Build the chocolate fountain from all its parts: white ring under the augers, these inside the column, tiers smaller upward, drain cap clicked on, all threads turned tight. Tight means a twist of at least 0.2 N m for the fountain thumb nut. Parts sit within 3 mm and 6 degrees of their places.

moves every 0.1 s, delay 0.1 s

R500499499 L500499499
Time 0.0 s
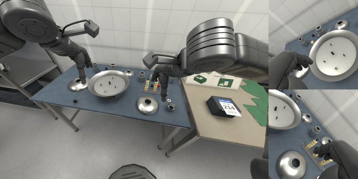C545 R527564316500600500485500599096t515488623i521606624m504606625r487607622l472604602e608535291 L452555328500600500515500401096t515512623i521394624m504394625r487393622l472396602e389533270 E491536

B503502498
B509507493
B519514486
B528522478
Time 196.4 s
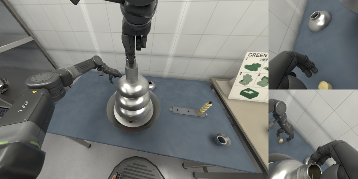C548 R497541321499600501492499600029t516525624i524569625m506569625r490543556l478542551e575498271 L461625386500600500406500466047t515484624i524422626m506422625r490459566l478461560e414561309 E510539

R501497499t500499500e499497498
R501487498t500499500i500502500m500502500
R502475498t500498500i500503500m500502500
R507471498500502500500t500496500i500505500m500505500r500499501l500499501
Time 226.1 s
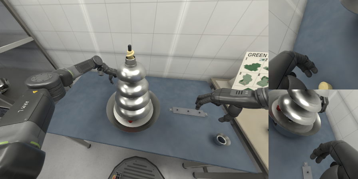C548 R576586291499600501427499568067t515505624i524588626m506588625r490540566l479539560e636551211 L461625387500600500406500466047t515484624i524422626m506422625r490459566l478461560e414561310 E510539

R551546481500486499500
R550545481500486499500
R548544482500487499500
R542541483500489499500
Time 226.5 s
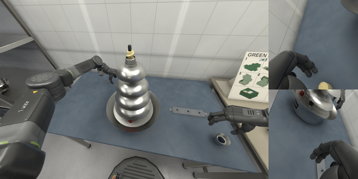C547 R597605284499600500415499553067t515505624i524588626m506588625r490540566l479539560e635553198 L461625387500600500406500466047t515484624i524422626m506422625r490459566l478461560e414561310 E510539

R530535488500492499500
R517527493500495499500
R506515497
hold
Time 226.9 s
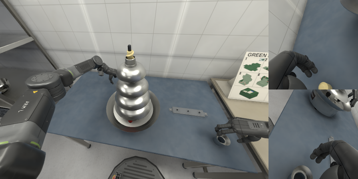C547 R610620279499600500410499543067t515505624i524588626m506588625r490540566l479539560e634554197 L461625387500600500406500466047t515484624i524422626m506422625r490459566l478461560e414561310 E510539

hold
hold
hold
R499498500500499500500
R498498501
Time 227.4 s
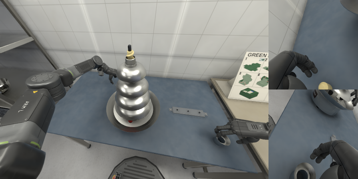C547 R610622278500600500410500543067t515505624i524588626m506588625r490540566l479539560e634554197 L461625387500600500406500466047t515484624i524422626m506422625r490459566l478461560e414561310 E510539

hold
R498499500
hold
hold
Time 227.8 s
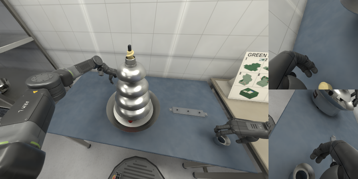C547 R610622279500600500409500542067t515505624i524588626m506588625r490540566l479539560e634554198 L461625387500600500406500466047t515484624i524422626m506422625r490459566l478461560e414561310 E510539

hold
R499511499
R499523499
R499530499
R500527500
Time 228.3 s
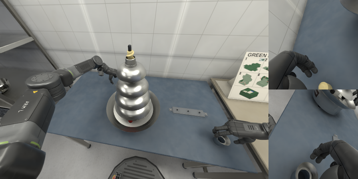C547 R610626279500600500409500542067t515505624i524588626m506588625r490540566l479539560e635554199 L461625387500600500406500466047t515484624i524422626m506422625r490459566l478461560e414561310 E510539

R499517500
R500506499
R499499499
hold
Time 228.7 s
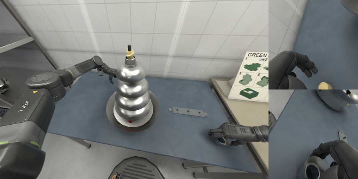C548 R610634279500600500409500542067t515505624i524588626m506588625r490540566l479539560e635555201 L461625387500600500406500466047t515484624i524422626m506422625r490459566l478461560e414561310 E510539

hold
Rt500505500i500496500m500495500
hold
Ri500496500m500495500
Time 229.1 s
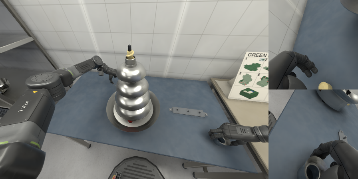C547 R610634279500600500409500542063t515507625i524586626m506585625r490540566l479539560e635555201 L461625387500600500406500466047t515484624i524422626m506422625r490459566l478461560e414561310 E510539

Rt500504500i500496500m500495500
Rt500504500i500496500m500495500
Rt500504500i500495500m500495500
Rt500504500i500495500m500495500
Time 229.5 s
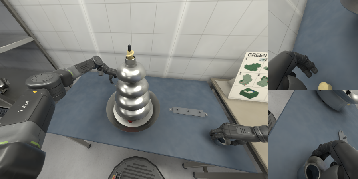C547 R610634279500600500409500542052t515512624i524581626m506579625r490540566l479539560e635555201 L461625387500600500406500466047t515484624i524422626m506422625r490459566l478461560e414561310 E510539

Rt500504500i500495500m500495500
Rt500504500i500494500m500495500
Rt500504500i500494500m500495500
Rt500504500i500494500m500495500
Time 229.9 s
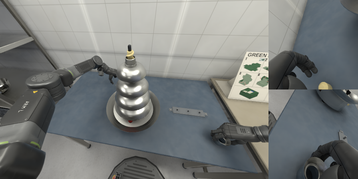C547 R610634279500600500409500542042t515517625i524574626m506573626r490540566l479539560e635555201 L461625387500600500406500466047t515484624i524422626m506422625r490459566l478461560e414561310 E510539

Rt499500500i500497500m500500499
Rt500507499i500497499m500497499r500500499l500500499
Rt501514498i499494499m500494498r500500497l501500497
Rt502519497i499492498m500492498
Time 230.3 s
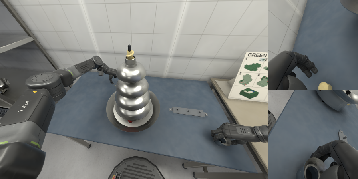C547 R610634279500600500409500542040t515517624i524572626m506572625r490540565l478539559e635555201 L461625387500600500406500466047t515484624i524422626m506422625r490459566l478461560e414561310 E510539

Rr500500497l501501497
R497491500t501518496i499490497m500490497r500500497l501500497
R493478502l501500498
R483463506501501500500r500500497l500500498
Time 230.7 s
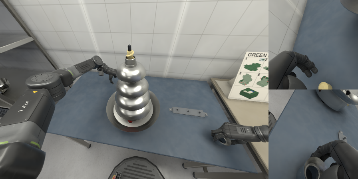C548 R609632279499600500409500542037t515519624i524571625m506571625r490540561l479539555e635555201 L461625387500600500406500466047t515484624i524422626m506422625r490459566l478461560e414561310 E510539

R470453510501503500500
R458448514500503500500i498490498r500501497l500500498
R453447516500503500500
R452448517500503500500r500501498l500501498
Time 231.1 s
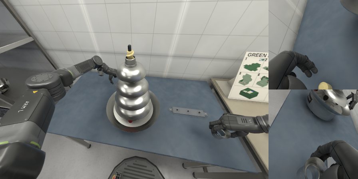C547 R597614284500600500410500545037t515519624i524571625m506571625r490540558l479539553e635554200 L461625387500600500406500466047t515484624i524422626m506422625r490459566l478461560e414561310 E510539

R453448517500503500500
R453447516500503500500e503491536
R452447516500503500500r500501499l500501499e501486541
R452447516500504500500e498481545
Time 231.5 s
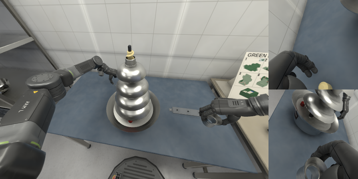C547 R579594291500600500412500548037t515519624i524571625m506571625r490541557l478540552e636553211 L461626387500600500406500466047t515484624i524422626m506422625r490459566l478461560e414562310 E510539

R452448516e494479550
R453447517500503501500t502518496r499502499l500501500e490475550
R452447517500503501500e484471549
R453448516500504501500e481467547
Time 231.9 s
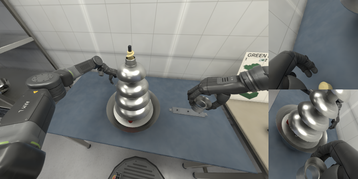C547 R560574298500600500414500552037t515519624i524571625m506571625r490543556l478542551e634544230 L461626387500600500406500466047t515484624i524422626m506422625r490459566l478461560e414562310 E510539

R452447516500504500500
R453447516500503500500
R453448516500503500500
R453448516501503501500e462462535
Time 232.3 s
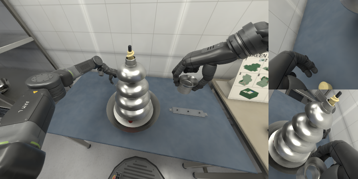C547 R541553305501600500417501556037t516519624i524571625m506571625r490543556l478542551e625530249 L461626387500600500406500466047t515484624i524422626m506422625r490459566l478461560e414561309 E510539

R454449515501503501500e459462530
R453447515501503500500e454461527
R453447516500503500500e450463524
R453451516500503500500e447466520
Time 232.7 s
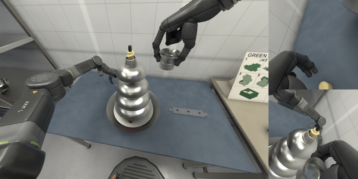C547 R522532312501600500420500559037t516519624i524571625m506571625r490543556l478542551e608515262 L461626387500600500406500466047t515484624i524422626m506422625r490459566l478461560e414561309 E510539

R453458517500503500500e447473517
R455471516501503500500e450479515
R458486515501503501500e457487513
R468505511501503501500
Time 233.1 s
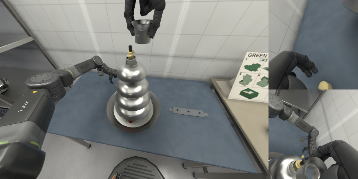C548 R504518318501600500422501562037t516519624i524571625m506571625r490543556l478542551e587502269 L461626387500600500406500466047t515484624i524422626m506422625r490459566l478461560e415561309 E510539

R481521506
R493530502
R501530500
R502521498
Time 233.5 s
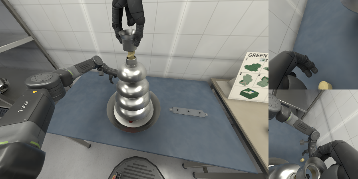C548 R496526321500600500423500564037t516519624i524571625m506571625r490543556l478542551e581503273 L461626386500600500406500466047t515484624i524422626m506422625r490459566l478461560e415561309 E510539

R501509498
R500501498
hold
hold
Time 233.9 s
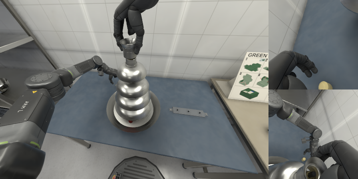C548 R496530321500600500423500564037t516519624i524571625m506571625r490543556l478542551e583505274 L461625386500600500406500466047t515484624i524422626m506422625r490459566l478461560e414561309 E510539

hold
hold
R502499498
R503499498
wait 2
